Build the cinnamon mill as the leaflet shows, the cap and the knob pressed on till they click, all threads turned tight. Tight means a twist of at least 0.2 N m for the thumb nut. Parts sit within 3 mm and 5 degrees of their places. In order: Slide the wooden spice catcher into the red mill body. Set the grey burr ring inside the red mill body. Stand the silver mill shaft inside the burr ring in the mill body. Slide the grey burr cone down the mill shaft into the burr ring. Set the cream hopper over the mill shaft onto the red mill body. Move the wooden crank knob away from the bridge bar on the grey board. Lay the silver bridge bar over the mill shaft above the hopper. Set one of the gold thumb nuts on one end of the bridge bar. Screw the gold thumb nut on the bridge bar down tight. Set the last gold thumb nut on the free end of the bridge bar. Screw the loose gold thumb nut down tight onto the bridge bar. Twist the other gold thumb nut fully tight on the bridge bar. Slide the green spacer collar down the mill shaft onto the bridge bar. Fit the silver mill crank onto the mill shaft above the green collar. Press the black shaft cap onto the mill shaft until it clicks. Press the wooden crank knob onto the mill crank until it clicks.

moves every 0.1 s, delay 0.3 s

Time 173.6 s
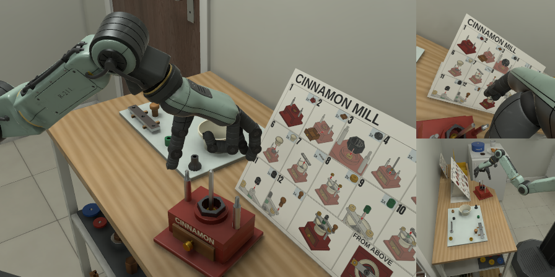C534 R499618411505600500598495520115t520487648i530621651m508625650r487549579e399606428

R494514540500512502500t500510500i500493499m500490500
R493515543500514501500t500510500i500492500m500490500
R493515545500514501500t500510500i500490500m500490500
R493516545500514502500t500511500i500490500m500489500
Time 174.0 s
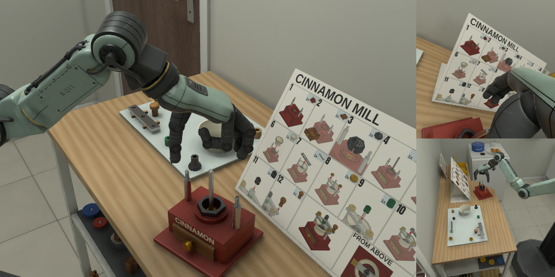C534 R498621420505600500599495510096t520497649i531613650m508613650r487549579e397612434

R493516545501514502500t500510500i500489500m500489500
R493516545501514501500t500510500i500489500m500489500
R493515543500513501500t500510500i500489500m500489500
R493514541500512501500t500509500i500490500m500490500
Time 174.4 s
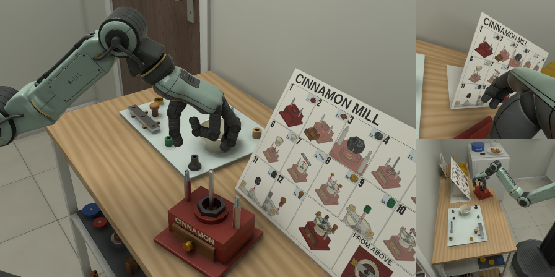C534 R494628440502600499599498488071t520510649i531601650m508600650r487549579e392620449

R495512534500510501500t500509500i500490500m500495500
R496509523500507501500t500509500i500495500m500495500
R498505513501504501500t500504500i500497500
Rt499500500i500499500m501500500
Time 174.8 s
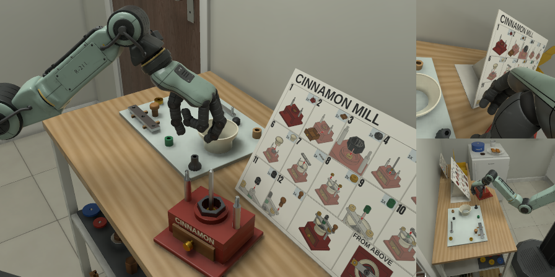C534 R491634457501600500595499470047t520522649i531588650m508587650r487549579e387624461

Rt500505498i500496499m500497499
R500500500500500500500t500502500i500499500m500499500
Rt500505499i500499500m500498499
Rt501510498i499496499m500495499r500500497
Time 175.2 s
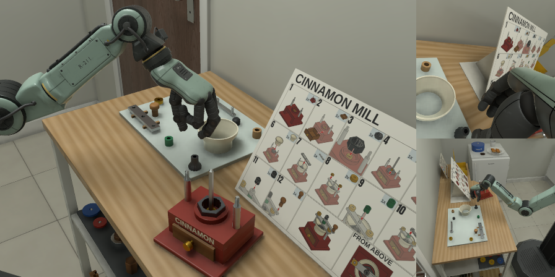C534 R490638466500600500592500461032t520530649i531581650m508581650r487549579e387624465

R500503499500499500500t500501500i499500500m500499500r500500501
R500508499500497500500t500496501i500502501m500502501
R500516500500493500500r500500502
R500525500500490500500
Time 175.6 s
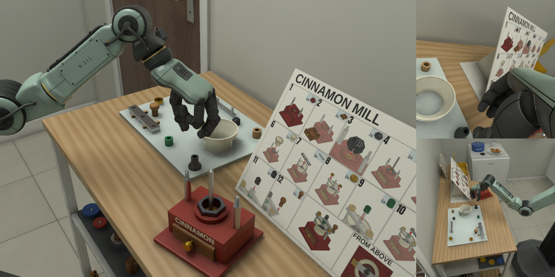C534 R490638466500600500592500461023t520536648i530578649m508578649r487549578e387624465

R500530500500490500500
R499532500500493500500
R499527500500496499500
R499519500
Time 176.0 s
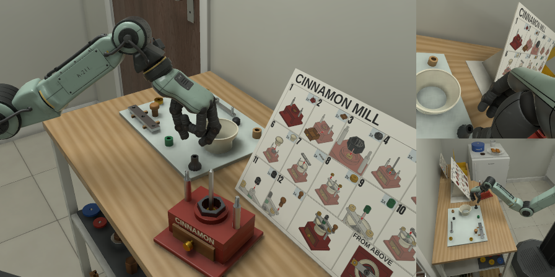C534 R490645466500600500595500470028t520533648i530580650m508580650r487549580e384627463

R500510500
R500505500
hold
hold
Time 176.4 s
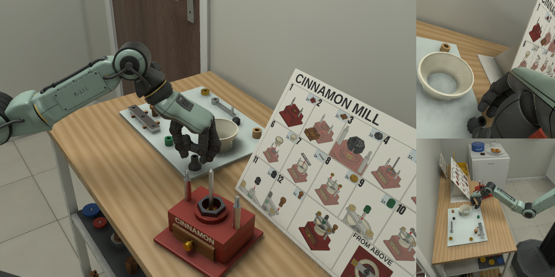C534 R490656466500600500597500477028t520533648i530580650m508580650r487549580e379630462

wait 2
Rt500502500i500497500m500498500
Rt500505500i500494500m500495500
Ri500494500m500495500
Rt500504500i500493500m500495500
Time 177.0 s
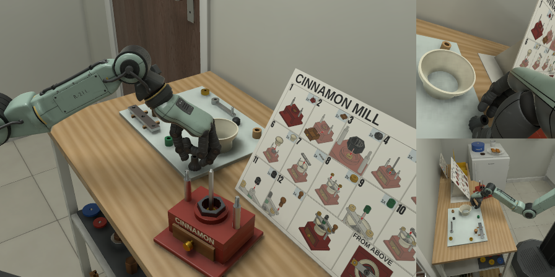C534 R490658466500600500597500477028t520533648i530580650m508580650r487549580e379630462

Rt500504500i500494499m500495500
Ri500493499m500495500
Rt499504500i500494500m500495500
Rt500499500i500501500m500495500
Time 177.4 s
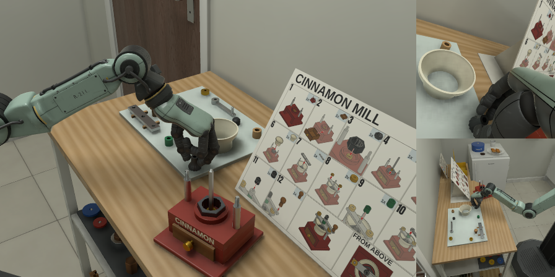C534 R490658466500600500597500477016t520538649i530572650m508574650r487549580e379630462

Rt500502499i500499499m500499499
Rt501508498i499497498m500498498r500500498
Rt501512497i499494499m500497498r500500496
hold
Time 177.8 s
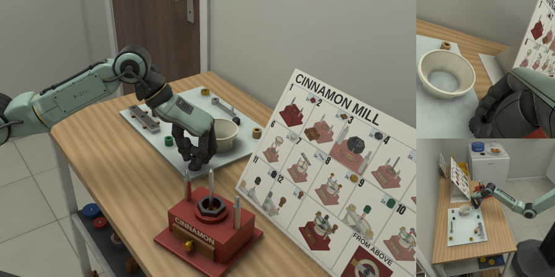C534 R490657466500600500597500477011t519538649i531568651m508569650r487549580e379630462

R500498500m499495498r500500496
R500491500i499495498r500500497
R500481499500499500500r500500497
R501471492500493501500t501510497r500501497
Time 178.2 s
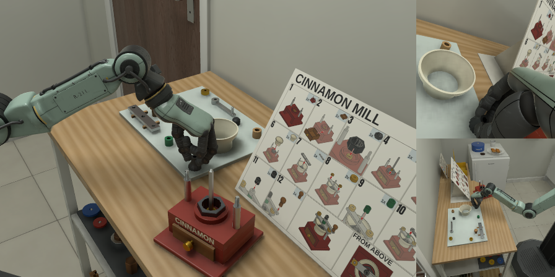C534 R490658466500600500597500477009t519540648i531567650m509570650r487549576e379630462

R503463484500488501500t502511497i499495498r500501497
R504459479500485500500t502512497i499494498m500494498r500501497
R504459477500483500500t502513496m500494497r500501497
R504460477501482500500t502514496i498493498m500493497
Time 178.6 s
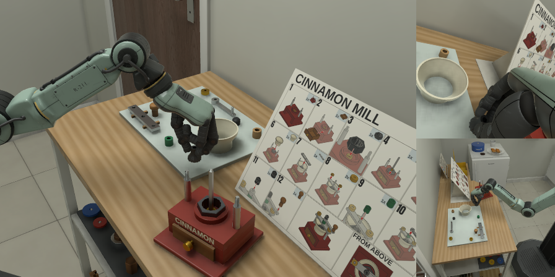C534 R490650464500600500598500481009t519540648i531567650m508569650r487549572e381629461

R504459477501481500500r500501498
R503460476500482500500r500501499
R504461475500482500500
R504466473500482501500
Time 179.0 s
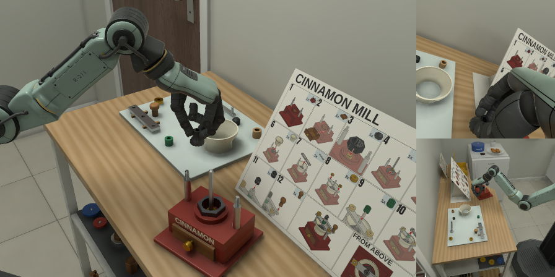C534 R492630454500600500599500511008t520541648i531567650m508569650r487550568e390622453

R505472469500482501500
R506480464501482500500
R507487460501483500500
R507493457500484500500
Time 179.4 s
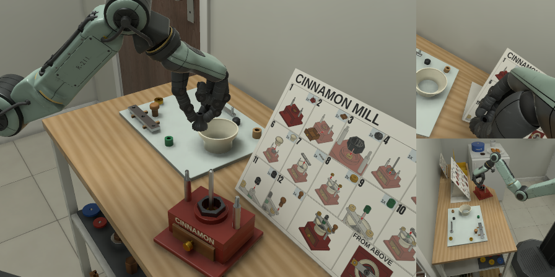C534 R494614442500600500592500538008t520541648i530567650m508569650r487551568e400610442

R507498457500484499500
R506502462500484499500
R505504468500486500500
R503508478500489500500
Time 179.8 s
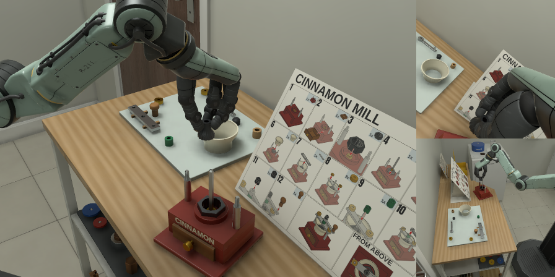C534 R497609424500600500579500562008t520541648i530567650m508569650r487551568e407597428

R501513491499493499500
R500512499
hold
R500501501500500500500
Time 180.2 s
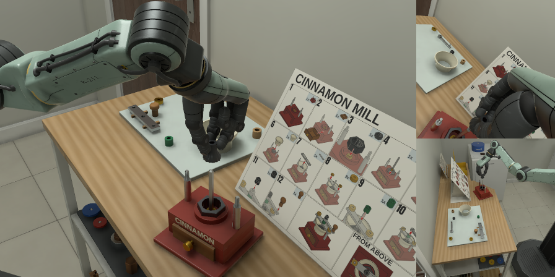C534 R500611412500600501566500575008t520541648i530567650m508569650r487551568e410583419

hold
hold
R499500500501503500500
R499502501502507500500
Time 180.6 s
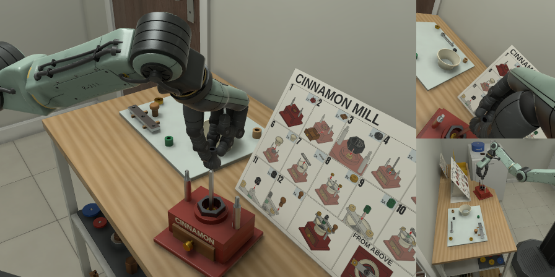C534 R500614412500600500564500577008t520541648i530567650m508569650r487551568e410584419

R499504500503510500500
R499504500504511500500
R499504500503508500500
R500503500501504500500
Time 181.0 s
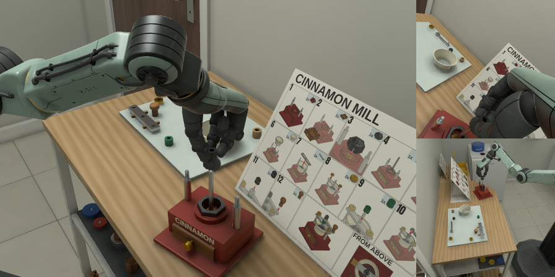C534 R499615412500600502568499573008t520541648i530567650m508569650r487551568e409586419

R500503500
R499503500
R499504500
R500504500
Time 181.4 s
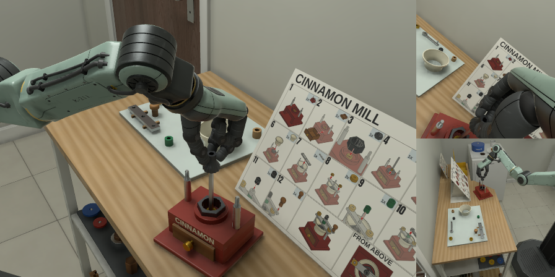C534 R499617412500600506576496564008t520541648i530567650m508569650r487551568e406591419

R500504501
R500504501
R500504500t501513496i499492497
R500504500
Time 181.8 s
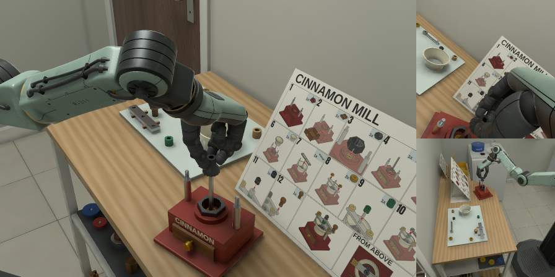C534 R499619412500600506576496565008t520541648i530567650m508569650r487551568e406592419

R499503500
hold
R500500500
hold
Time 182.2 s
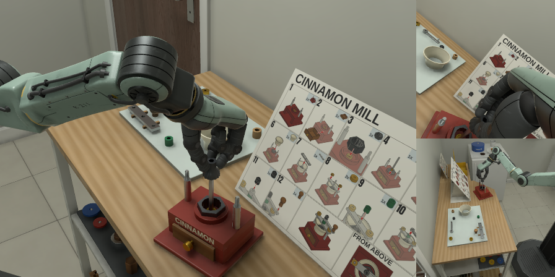C534 R499621412500600506576496565008t519541648i531566650m508569650r487551568e406593419

hold
R499507500
R499516500
R500524501
R501528500
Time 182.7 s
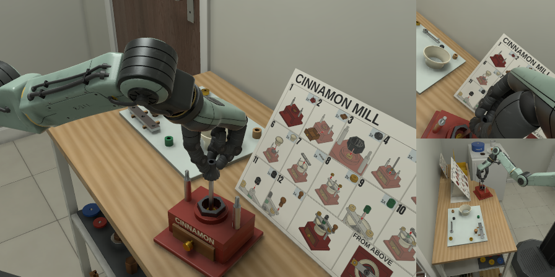C534 R499622412500600506576496565008t519541648i531566650m508569650r487551568e405593419

R500531500
R499529500
R500522501
R500515500
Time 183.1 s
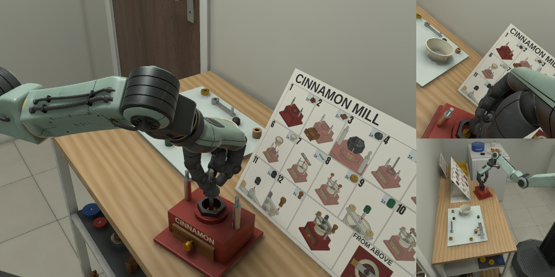C534 R499633412500600506576496565008t519541648i531566650m508569650r487551568e404596420

R500508500
hold
hold
Rt502510497i499495498m499495498
